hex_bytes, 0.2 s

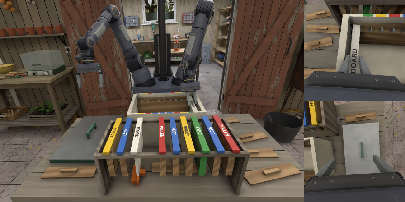R -354 296 860, -1 97 -26, -100 0 4, 110. L 216 435 869, 8 86 -50, -99 11 3, 27. Base. Camera 639, -2 43 90, 100 5 0

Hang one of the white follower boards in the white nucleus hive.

80080080080080080000081E80D7DD800800800A51800800800
